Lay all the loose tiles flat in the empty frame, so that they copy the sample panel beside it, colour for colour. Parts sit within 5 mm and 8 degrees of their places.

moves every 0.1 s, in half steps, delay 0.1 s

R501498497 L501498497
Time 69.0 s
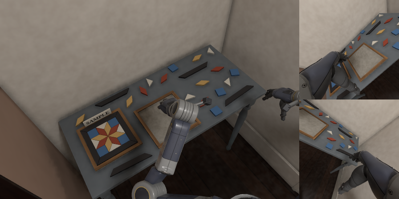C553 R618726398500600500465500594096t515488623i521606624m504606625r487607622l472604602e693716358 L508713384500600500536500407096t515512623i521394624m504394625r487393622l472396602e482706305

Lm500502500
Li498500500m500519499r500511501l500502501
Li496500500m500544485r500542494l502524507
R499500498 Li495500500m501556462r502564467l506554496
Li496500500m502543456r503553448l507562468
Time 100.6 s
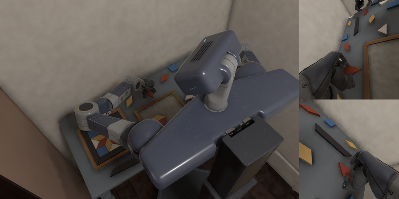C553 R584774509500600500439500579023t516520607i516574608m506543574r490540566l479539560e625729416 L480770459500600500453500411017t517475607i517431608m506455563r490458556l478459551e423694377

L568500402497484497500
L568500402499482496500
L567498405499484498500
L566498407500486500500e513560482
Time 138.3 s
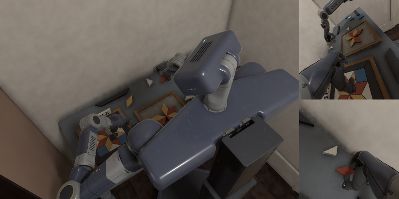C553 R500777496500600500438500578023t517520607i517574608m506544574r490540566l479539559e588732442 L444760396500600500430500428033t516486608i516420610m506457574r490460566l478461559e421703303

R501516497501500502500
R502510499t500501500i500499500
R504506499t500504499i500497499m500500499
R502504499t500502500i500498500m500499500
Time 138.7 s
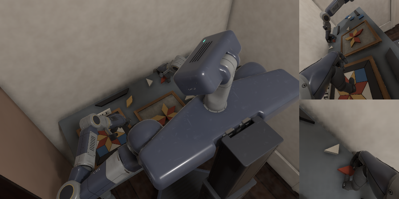C553 R500781496500600500438500578023t517520607i517574608m506544574r490540566l479539559e587733440 L444760396500600500430500428033t516486608i516420610m506457574r490460566l478461559e421703303

Rt500503499i500497499m500500499
Rt500499500i499500500m500500501
Rt500502500i500496500
Rt500503500i500496500
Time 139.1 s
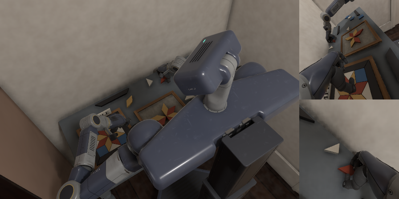C553 R500781496500600500438500578019t517523606i517571607m506544574r490540566l479539559e587733440 L444760396500600500430500428033t516486608i516420610m506457574r490460566l478461559e421703303

Ri500495500
Rt500501499i500499499
Rt501503498i501496498m500500498r500500499l500500499
Rt500507498i501494497m500500497r500500497l500500497
Ri501493497
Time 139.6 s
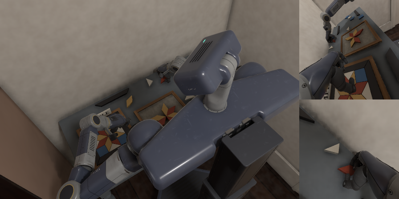C553 R500781496500600500438500578017t517524606i517569607m506544574r490540566l479539559e587733440 L444760396500600500430500428033t516486608i516420610m506457574r490460566l478461559e421703303

R501494497t500508498i501492497m500500497r500500497
R502490499m500500497r500500497l501501498
R502484499m500500497l501501498
R502480499m500500497r500500497l501501498
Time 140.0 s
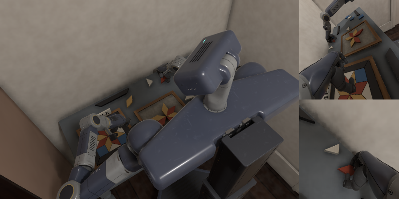C553 R500780496500600500438500578017t517524607i517569607m506544570r490540562l479539556e587733440 L444760396500600500430500428033t516486608i516420610m506457574r490460566l478461559e421703303

R502484499m500500497r500500497l500500498
hold
Rm500500497r499501497l500500498
hold
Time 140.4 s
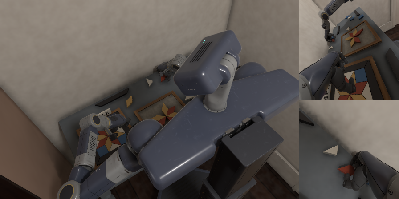C553 R500778496500600500438500578017t517524607i517569607m506544567r491540559l479540554e588733441 L444760396500600500430500428033t516486608i516420610m506457574r490460566l478461559e421703303

R501496497m500500497l500501498
R502484493500494500500
R501470485500486500500
R496466461500474500500m500501499r500502499l500501499e518488508
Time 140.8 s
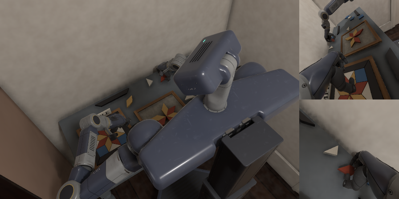C553 R500776496500600500436500577017t517524607i517569607m506544564r490541557l478541552e588732441 L444760396500600500430500428033t516486608i516420610m506457574r490460566l478461559e421703303

R493468434500462500500e524490502
R491478418500452500500e524496495
R489490412500446500500e521498494
R489498412498444501500
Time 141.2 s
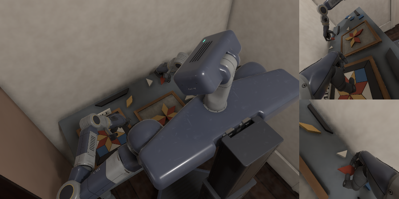C553 R498770483500600501418499557018t517524607i517569607m506545563r490543556l478542551e593731441 L444760396500600500430500428033t516486608i516420610m506457574r490460566l478461559e421703303

R489500414498442501500
R490500416500442500500
R491498418500442500500
R490498416497442499500
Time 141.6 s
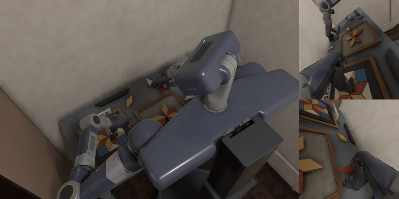C553 R496770465500600501402500518018t517524607i517569607m506545563r490543556l478542551e596730440 L444760396500600500430500428033t516486608i516420610m506457574r490460566l478461559e421703303

R489500414497444499500e487488516
R489500412500446500500e482490515
R490502416500450500500e479494512
R491506424498458501500e478500508
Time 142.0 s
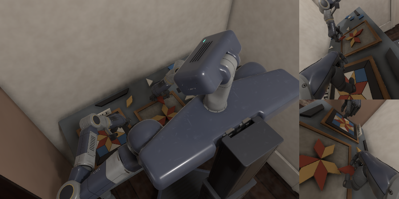C553 R493770446500600500403500476018t517524607i517569607m506545563r490543556l478542551e593728443 L444760396500600500430500428033t516486608i516420610m506457574r490460566l478461559e421703303

R492512439498468501500e480504503
R497518458500480500500e485506499
R500518477500488500500e491504499
R500512489500494500500
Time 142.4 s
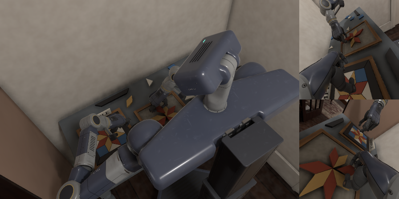C553 R491773433500600500412500452018t517524607i517569607m506545563r490543556l478542551e589729444 L444760396501600500430500428033t516486608i516420610m506457574r490460566l478461559e421703303

hold
hold
hold
hold
R502502499496498500500
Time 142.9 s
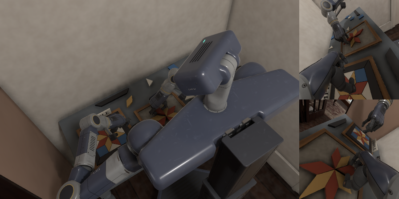C553 R491775432500600500414500450018t517524607i517569607m506545563r490543556l478542551e589729444 L444760396500600500430500428033t516486608i516420610m506457574r490460566l478461559e421703303

R502508499493498498500
R502508499t501509497i501492498
R504506499
R505506496
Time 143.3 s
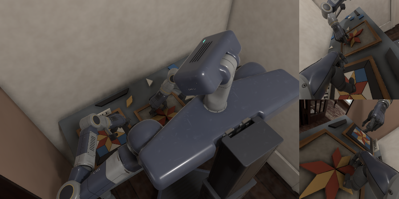C553 R491776432501600497414499449017t517524607i517569608m506545563r490543556l478542551e588730444 L444760396500600500430500428033t516486608i516420610m506457574r490460566l478461559e421703303

R505504496
R505502496
R506500498t501506498i501494498
Rt500502499i500498499
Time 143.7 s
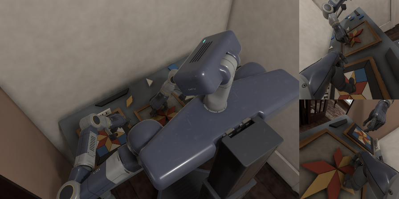C553 R492777431501600497414500449017t517524607i517569608m506545563r490543556l478542551e589730443 L444760396500600500430500428033t516486608i516420610m506457574r490460566l478461559e421703303

Rt500499500i500501500
Rt500498500i500502500
Rt499497500i499503500
Ri500503500m500499504r500499502l500499501
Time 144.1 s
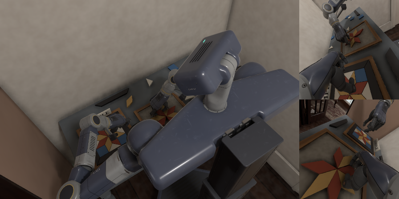C553 R492777431501600497414500449019t517523607i517570608m506545563r490543556l478542551e589730443 L444760396500600500430500428033t516486608i516420610m506457574r490460566l478461559e421703303

Rm500499506r500498506l501498505
Rm500500507r500499505l500498504
Rm500500506r500499503l501498504
Rm500500505r500498504l500499504
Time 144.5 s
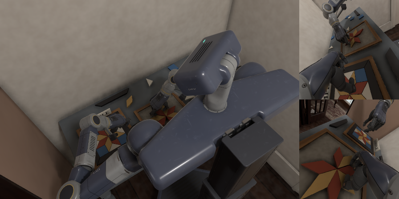C553 R492777431501600497414500449022t516521607i517572608m506544569r490541561l478540555e589730443 L444760396500600500430500428033t516486608i516420610m506457574r490460566l478461559e421703303

Rm500500504
hold
Rr500500502l501500502
R502498499
R501484502r500501501
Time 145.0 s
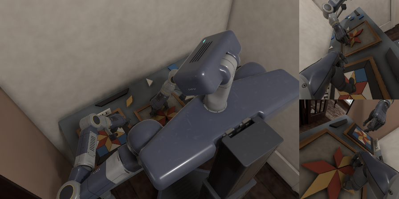C553 R492777431501600497414500449022t516521607i517572608m506544574r490539564l478539558e589730443 L444760396500600500430500428033t516486608i516420610m506457574r490460566l478461559e421703303

R499470513500502500500r500501501
R493468545500506500500
R486472578500508500500t500499500i499501500
R480482601503510501500e474470529
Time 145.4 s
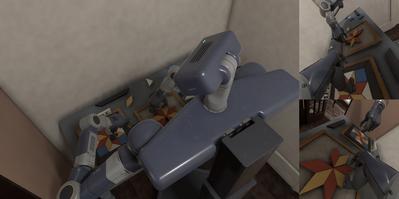C553 R491772436501600497413500451022t516521607i517572608m506544574r490540566l479539560e588728445 L444760396500600500430500428033t516486608i516420610m506457574r490460566l478461559e421703303

R477494615503514501500e470470528
R476500620503516501500e462472525
R477500617503514501500e457472522
R478498613503514501500e450472521
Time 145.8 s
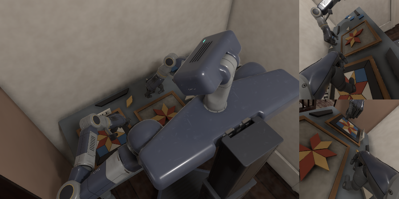C553 R486770460501600498409500459023t516520607i516573608m506544574r490540566l479539560e581722451 L444760397500600500430500428033t516486608i516420610m506457574r490460566l478461559e421703303

R480500608503514501500e445472518
R483506592503510501500e445474514
R487512573503508501500e448478509
R492516548503506501500
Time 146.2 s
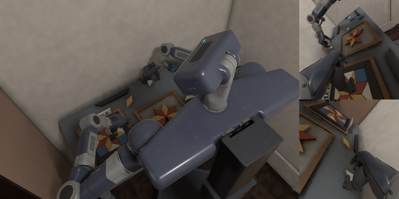C553 R481771483500600499405500468023t516520607i516573608m506544574r490540566l479539560e570716455 L444760396500600500430500428033t516486608i516420610m506457574r490460566l478461559e421703303

R496518525
R502512510
R503504501
hold
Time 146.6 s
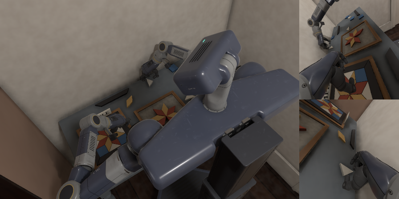C553 R479774491500600499405500470023t516520607i516573608m506544574r490540566l479539560e564714455 L444760396500600500430500428033t516486608i516420610m506457574r490460566l478461559e421703303

hold
hold
R502510499
R504522499502502499500
R503524497
